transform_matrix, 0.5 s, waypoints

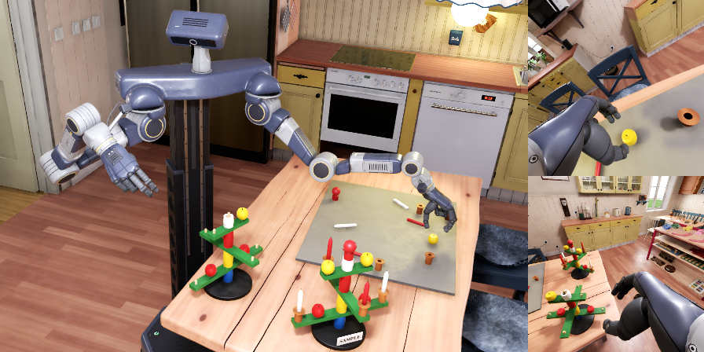R 463 -301 362, 0 58 -82, 100 0 0, 46, tips 15 16 125, 23 77 126, 6 78 126, -10 40 66, -21 39 59. L 581 643 79, 7 -5 -100, -58 -82 0, 48, tips 15 -16 124, 24 -78 125, 6 -79 126, -10 -40 66, -21 -39 60. Base. Camera 1725 -595 1063, -79 40 -46, 43 90 4
right matrix: 0.001 1.000 -0.002 0.463 0.818 0.000 0.576 -0.301 0.576 -0.002 -0.818 0.362; gripper: 0.046; thumb: 0.015 0.016 0.125; index: 0.023 0.077 0.126; middle: 0.006 0.078 0.126; ring: -0.010 0.040 0.066; little: -0.021 0.039 0.059
left matrix: 0.814 -0.577 0.067 0.581 -0.574 -0.817 -0.052 0.643 0.084 0.004 -0.996 0.079; gripper: 0.048; thumb: 0.015 -0.016 0.124; index: 0.024 -0.078 0.125; middle: 0.006 -0.079 0.126; ring: -0.010 -0.040 0.066; little: -0.021 -0.039 0.060
base: 0.000 0.000 0.000

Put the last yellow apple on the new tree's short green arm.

right matrix: 0.001 1.000 0.000 0.460 0.817 -0.001 0.576 -0.301 0.576 -0.001 -0.817 0.363; middle: 0.006 0.077 0.126; ring: -0.010 0.041 0.065; little: -0.021 0.040 0.059
left matrix: 0.814 -0.576 0.069 0.580 -0.574 -0.817 -0.052 0.638 0.086 0.003 -0.996 0.034; thumb: 0.015 -0.016 0.125; index: 0.024 -0.078 0.126
